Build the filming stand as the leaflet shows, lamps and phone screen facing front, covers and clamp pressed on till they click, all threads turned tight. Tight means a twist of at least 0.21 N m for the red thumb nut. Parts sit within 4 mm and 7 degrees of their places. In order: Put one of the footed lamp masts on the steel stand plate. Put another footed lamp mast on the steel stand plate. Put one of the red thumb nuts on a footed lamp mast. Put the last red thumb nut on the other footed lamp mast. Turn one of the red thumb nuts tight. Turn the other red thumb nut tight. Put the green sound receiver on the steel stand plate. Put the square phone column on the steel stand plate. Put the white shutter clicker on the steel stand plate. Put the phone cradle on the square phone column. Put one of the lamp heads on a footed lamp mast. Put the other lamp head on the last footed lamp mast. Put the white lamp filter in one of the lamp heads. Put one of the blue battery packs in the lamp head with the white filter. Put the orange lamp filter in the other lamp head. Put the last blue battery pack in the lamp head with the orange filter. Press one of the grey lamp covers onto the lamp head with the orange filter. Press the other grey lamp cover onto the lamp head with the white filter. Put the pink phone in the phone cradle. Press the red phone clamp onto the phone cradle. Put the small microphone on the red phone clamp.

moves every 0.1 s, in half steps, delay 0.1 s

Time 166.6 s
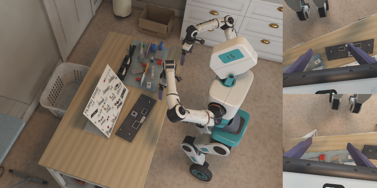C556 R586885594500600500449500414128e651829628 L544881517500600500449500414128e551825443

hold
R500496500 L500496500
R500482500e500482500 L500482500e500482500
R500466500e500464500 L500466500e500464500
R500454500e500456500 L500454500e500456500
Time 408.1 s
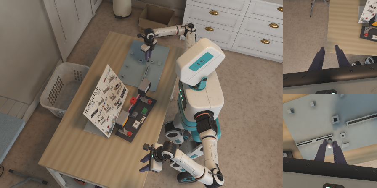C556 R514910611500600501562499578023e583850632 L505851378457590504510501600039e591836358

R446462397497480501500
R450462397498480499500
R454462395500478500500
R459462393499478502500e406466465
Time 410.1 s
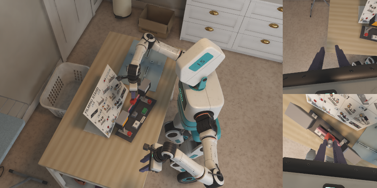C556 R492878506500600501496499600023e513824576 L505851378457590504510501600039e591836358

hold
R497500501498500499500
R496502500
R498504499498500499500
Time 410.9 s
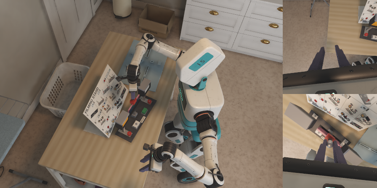C556 R491880506500600499496501600023e513825577 L505851378457590504510500600039e591836358

R499510502
R500510500
R500512500
R500508500
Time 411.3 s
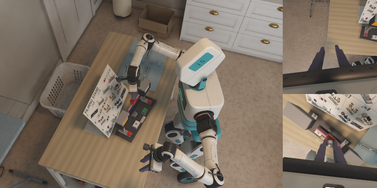C556 R491882506500600499496501600023e513827577 L505851378457590504510500600039e591836358

hold
hold
R500500500
hold
hold
hold
R500500500500500500513
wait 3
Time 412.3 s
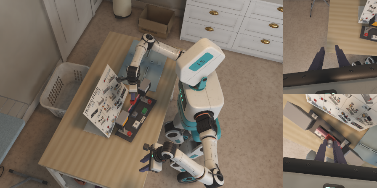C556 R491882506500600499496501600023e513827577 L505851378457590504510500600039e591836358

hold
hold
R500496500
R500482500
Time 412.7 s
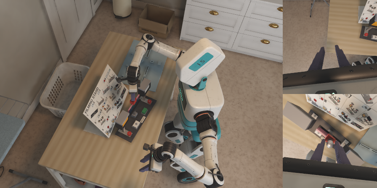C556 R491882506500600499496501600036e513826577 L505851378457590504510500600039e591836358

R500464500
R499448502
R498440513498498504500
R496448549498492513500
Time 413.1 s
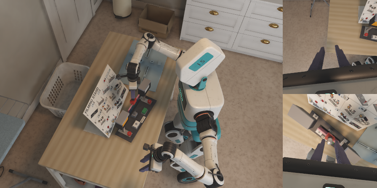C556 R491872507499600499496501600036e514822577 L505851378457590504510500600039e591836358

R492462585498488521540
R490474607498484526540
R489480613498484528540
R489484613496484527534
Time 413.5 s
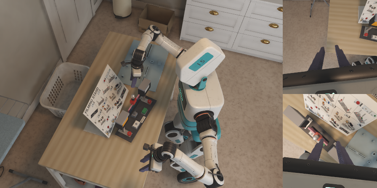C556 R489865528480598496484501599068e525823599 L505851378457590504510500599039e591836358

R488484610496484527500
R490486607496484527500
R491490596496486522500
R494506566497490516500
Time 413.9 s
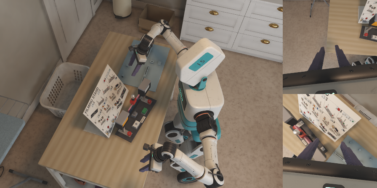C556 R488862551462592488472501596080e544833619 L505851378457590504510500599039e591836358

R496520536500496509500
R498516513
R499504502500500500500
R500500500
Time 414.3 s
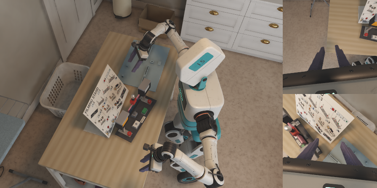C556 R487865556458590487470500595080e550837623 L505851378457590504510500600039e591836358

hold
hold
hold
hold
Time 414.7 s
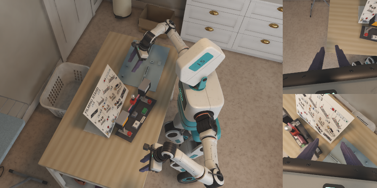C556 R487865556458590487470500595080e550837623 L505851378457590504510500600039e591836358

hold
hold
hold
hold
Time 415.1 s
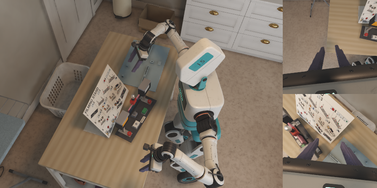C556 R487865556458590487470500595080e550837623 L505851378457590504510500600039e591836358

done
